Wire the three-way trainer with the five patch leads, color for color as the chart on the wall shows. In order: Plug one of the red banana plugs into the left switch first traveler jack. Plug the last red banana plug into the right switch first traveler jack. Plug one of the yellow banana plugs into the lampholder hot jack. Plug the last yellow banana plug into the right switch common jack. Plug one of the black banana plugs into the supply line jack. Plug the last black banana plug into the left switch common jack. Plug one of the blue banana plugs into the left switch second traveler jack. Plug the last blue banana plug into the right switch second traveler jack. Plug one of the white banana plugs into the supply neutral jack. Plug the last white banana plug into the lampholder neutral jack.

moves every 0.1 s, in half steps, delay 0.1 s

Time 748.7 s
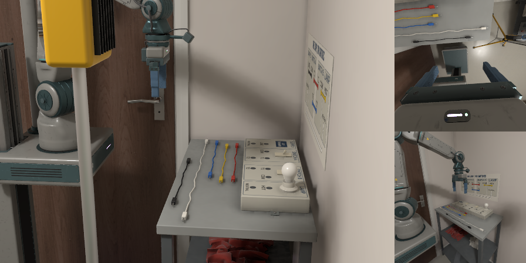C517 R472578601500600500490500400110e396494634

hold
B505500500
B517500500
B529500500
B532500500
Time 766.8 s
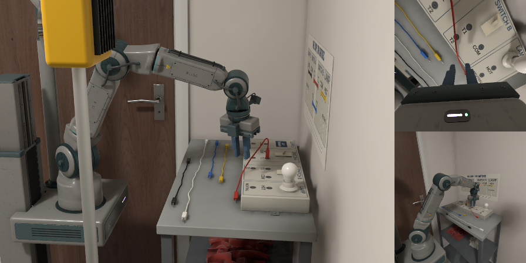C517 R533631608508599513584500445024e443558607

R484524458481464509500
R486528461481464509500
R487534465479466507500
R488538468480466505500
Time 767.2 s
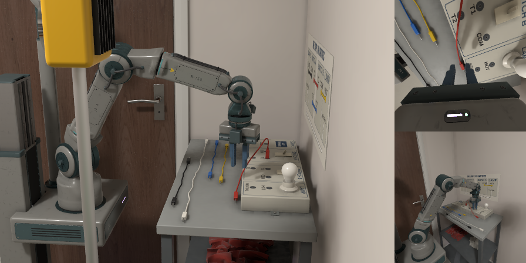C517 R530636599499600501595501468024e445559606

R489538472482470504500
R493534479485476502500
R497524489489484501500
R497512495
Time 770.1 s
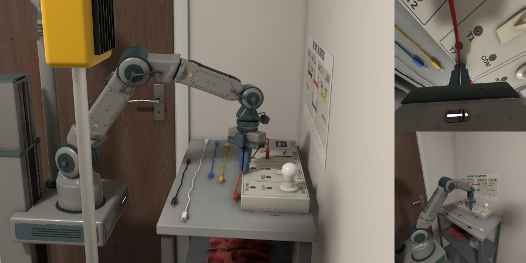C517 R534644618495600494576500434003e453561615

R463496529500532500500
R468502526500530500500
R474502520500522500500
R486504513500514500500
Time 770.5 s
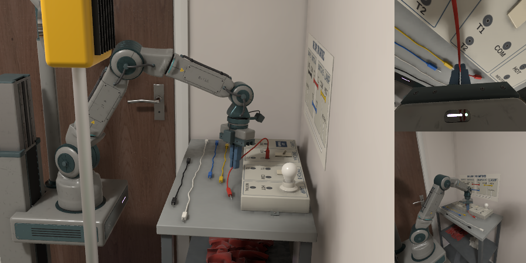C517 R528644623494600495562500422003e449558618

R494502507
hold
hold
hold
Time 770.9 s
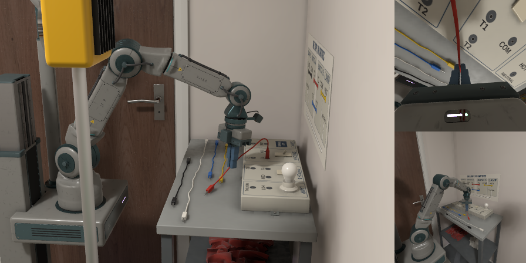C517 R527644624494600495559500419003e448557619

R500500500500500500521
hold
hold
hold
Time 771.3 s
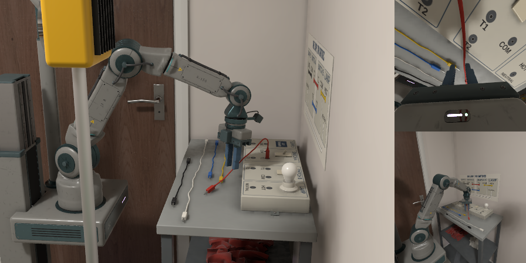C517 R527644624494600495559500419024e448557619

R494494492499498504500
R484486483496492507500
R471474469491486512500
R460464458485480519500
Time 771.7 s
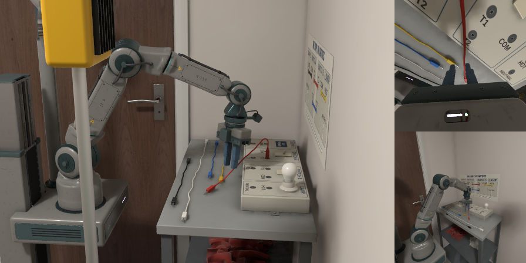C517 R524641621490599491563500422024e447557619

R454466450482478522500
R455478451480476521500
R460500458478474521500
R467524468478474521500e509506498
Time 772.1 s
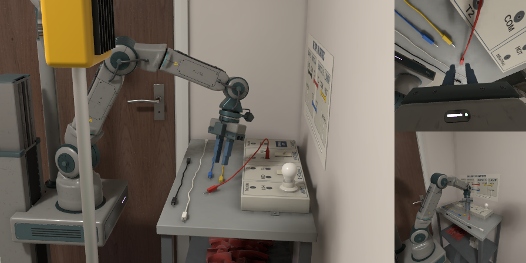C517 R515637611478594475575500434024e444555620

R477540477481478518500
R485538486484484512500
R491526494490490508500
R496516499
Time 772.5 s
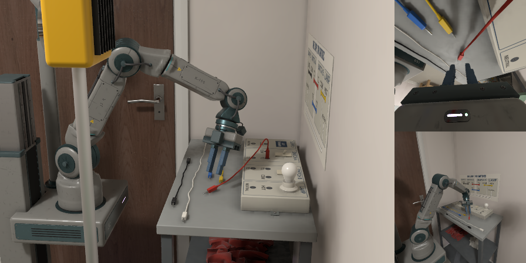C517 R511644608473589462582501443024e447557620

hold
hold
hold
R501502498498510501500
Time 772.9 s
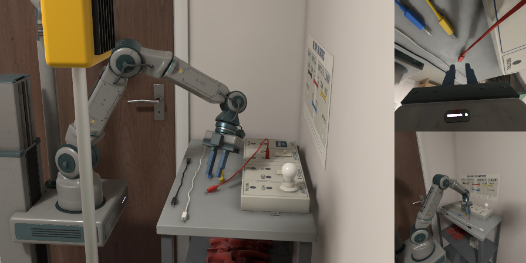C517 R511645608473588462583501444024e448557620

R503506497496524501500
R505512495495532503500
R505512497495536503500
R504514495495538505500
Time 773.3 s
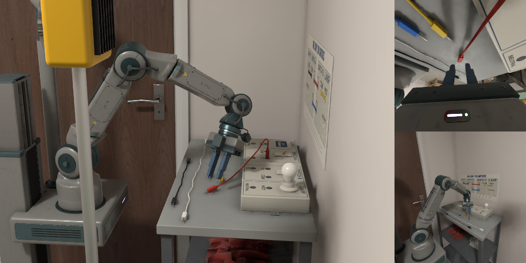C517 R512646607466587464572500431024e451559620

R500516494495536505496
R494524492497526503500
R488530492499516502500
R488532492
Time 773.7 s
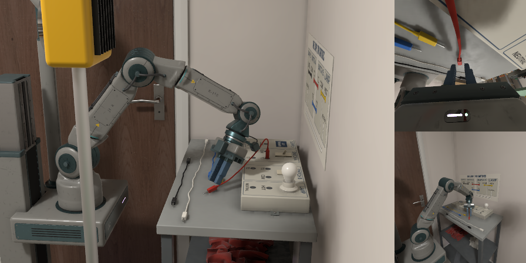C517 R511651606456585471555500416020e458564618

R491528494
R495516496
hold
hold
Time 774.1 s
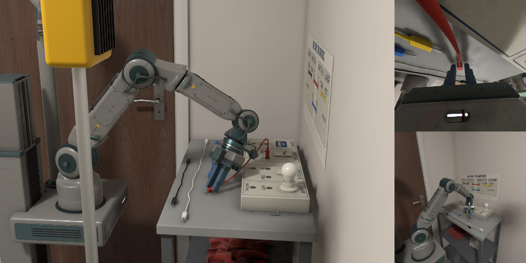C517 R510655605456585471554500416020e458565617

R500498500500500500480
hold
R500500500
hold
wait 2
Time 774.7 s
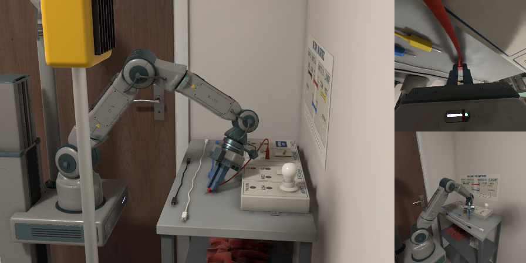C517 R510655605456585471554500416011e458565617

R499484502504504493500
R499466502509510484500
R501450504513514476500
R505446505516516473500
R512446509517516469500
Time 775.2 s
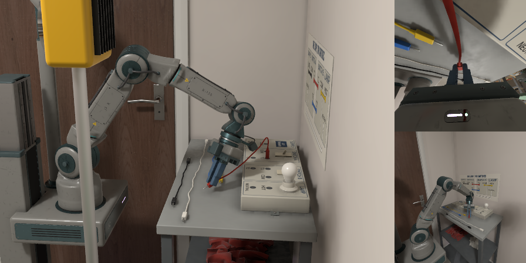C517 R510648606464591479548499412012e449559617

R517448513517518467500
R523454515515518467500
R529460514513518468500
R535466516513518468500
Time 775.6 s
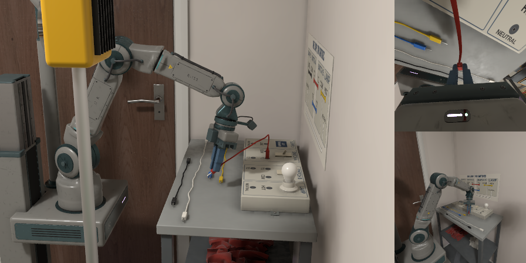C517 R513639608481598492539500408011e441554618

R540470519511518466500
R546474521509516465500
R548478521509516465500
R554482523509516467500
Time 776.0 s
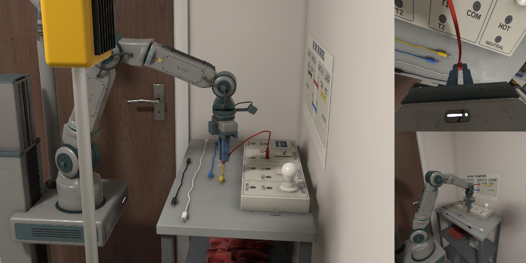C517 R521633612504600501527499404011e434551620

R554484523508518465500
R555486525506518464500
R554490523506518464500
R556494522503518466500
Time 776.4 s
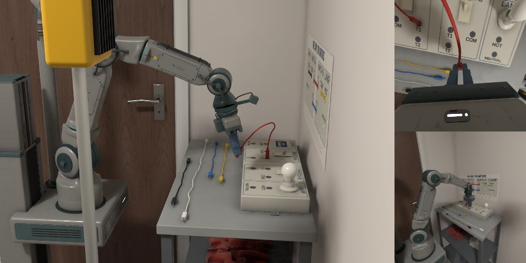C517 R532629616528596504515500401011e431550622

R556498522503518466500
R556504524501516465500
R555510519500516463500
R555518519499518465500
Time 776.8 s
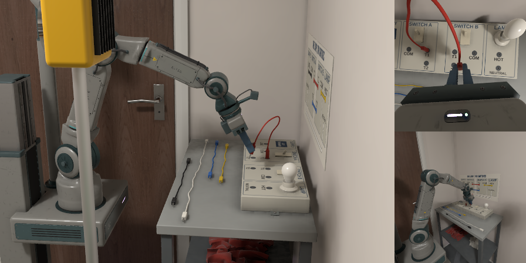C517 R543629621550586501502500400011e431550624

R552524521499518466500
R543528518499512473500
R530524512498508479500
R514516504
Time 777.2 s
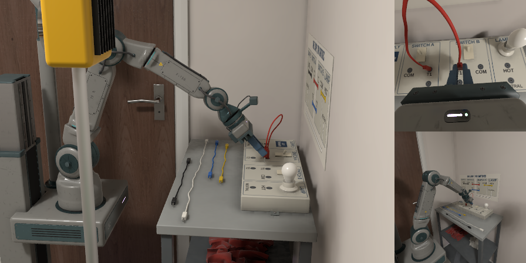C517 R554634625570572494491500400011e437551630

R505508504
hold
hold
R500502500
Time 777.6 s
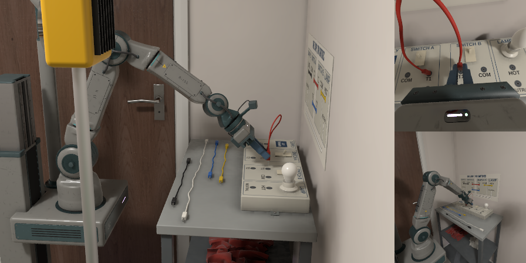C517 R555635625572569492489500401011e438551632

hold
hold
hold
R499506502
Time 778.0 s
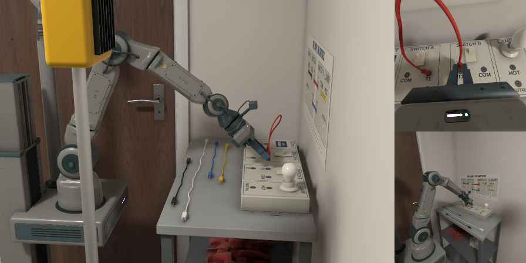C517 R555636625572569492489500401011e438551632

R499514502
R499518502
R500518500
R500516500
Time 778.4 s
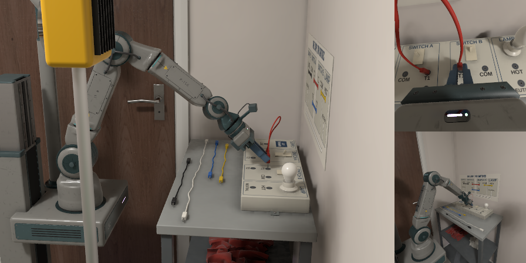C517 R555639625572569492489500401011e439552633

R500516500
hold
hold
R500506500
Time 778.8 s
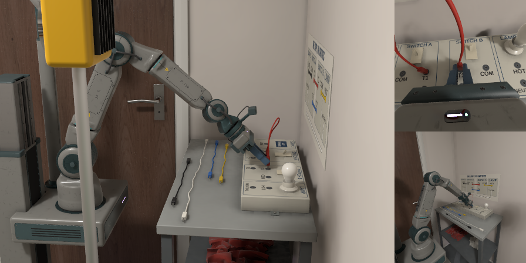C517 R555640625572569492489500401011e440552634

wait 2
R500516500
R500528500
R500534500
R500534500
R500534500
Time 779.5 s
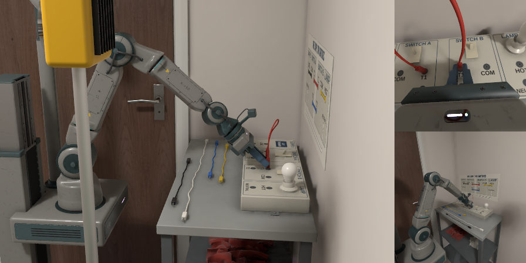C517 R555642625573568492489500401011e442553636

hold
R498514499
R498502499
R498500499
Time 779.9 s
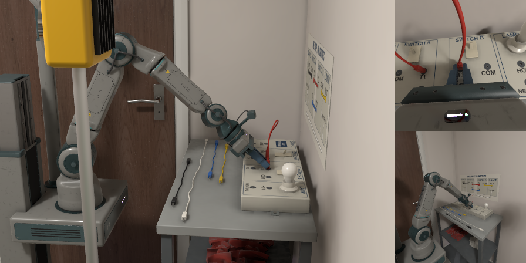C517 R555643625573568492489500401011e442553636

hold
hold
R498498499500500500513
hold
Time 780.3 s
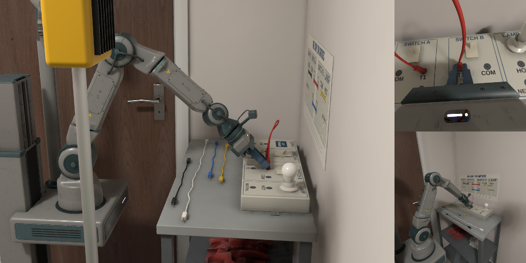C517 R556643625572569492489500401011e441553635

hold
hold
R500498500499500502500
R489490501500496506500
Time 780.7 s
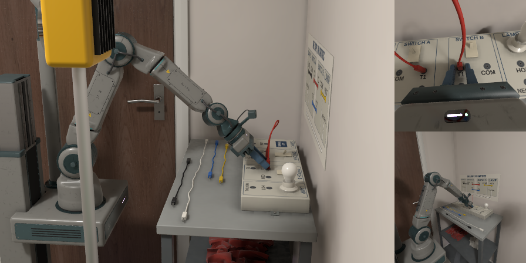C517 R555643625572569492489500401024e441553635

R479478501501490511500
R469464500502484517500
R462458502502478523500e461490446
R459460507501472527500
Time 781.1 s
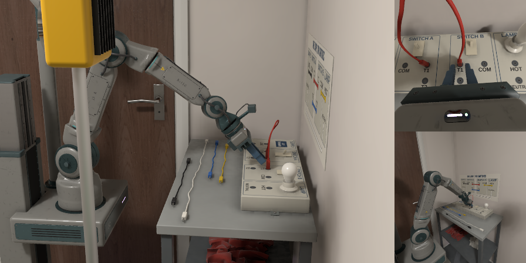C517 R550637625564577499499499400024e435551624

R458466509498470529500
R462476508498470529500
R464482509496470530500
R465486507494470529500
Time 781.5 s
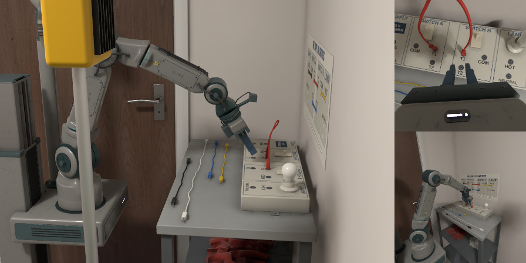C517 R542632627549587509517500402024e432550621

R467488508492470529500
R467492506492470529500
R467494506490470528500
R469496506489472526500
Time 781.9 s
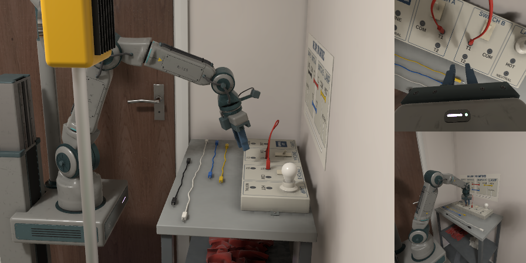C517 R536629628528595512538500407024e434551619

R471496509487472525500
R473500507485470525500
R476504506483470524500
R478508504481472524500
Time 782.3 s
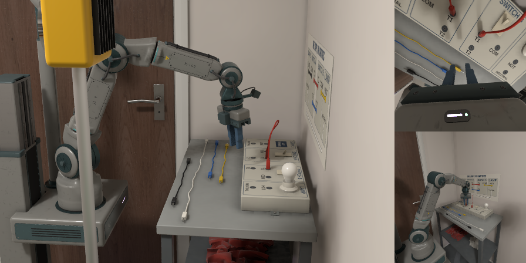C517 R529629630507600505558500419024e440554618

R478510504481472524500
R480512505481470524500
R482514504480470521500
R484516504478472519500
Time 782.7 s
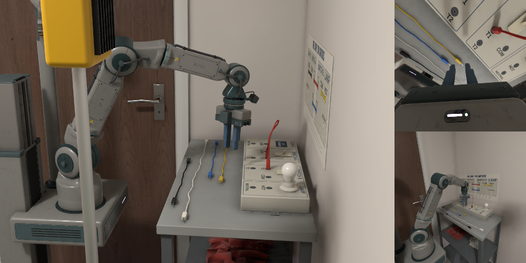C517 R525631631493599493572500430024e444556619

R484518504476472518500
R486520505476472518500
R489522503475470516500
R489524503475470514500
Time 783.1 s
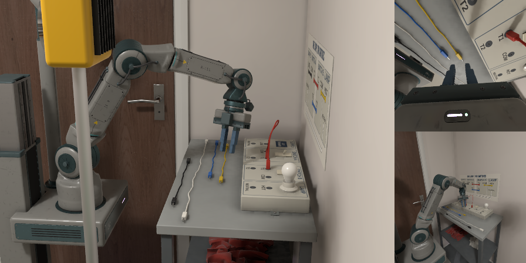C517 R522635631483594472586500448024e451559623

R489524503474470514500
R491526504474472512500
R491528502472472511500
R491528502473470509500
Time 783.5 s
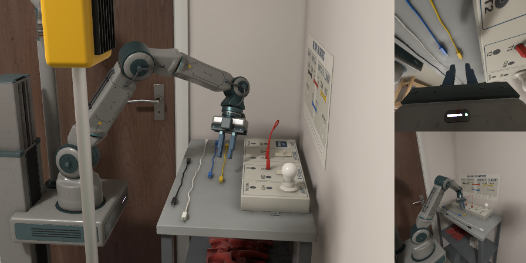C517 R521640632483587454593500464024e454560626

R493528502471470509500
R495528503474474505500
R496524501478478504500
R496516499485484502500
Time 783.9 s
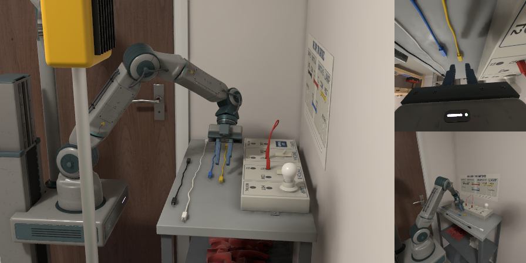C517 R519645632489576436599500483024e457562631

R498508499491492502500
hold
hold
hold
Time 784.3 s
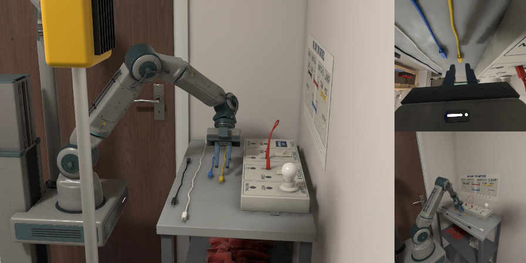C517 R519647632492572431599500488024e459563632

R498510491500498500500
R497520481500498500496
R497530472500498500500e505504483
R497532472
R498530479
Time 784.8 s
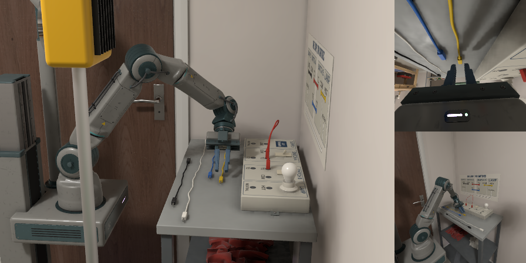C517 R519651628493572431599500490020e459564630

R497524487
hold
R501504498
R500500500501500498480
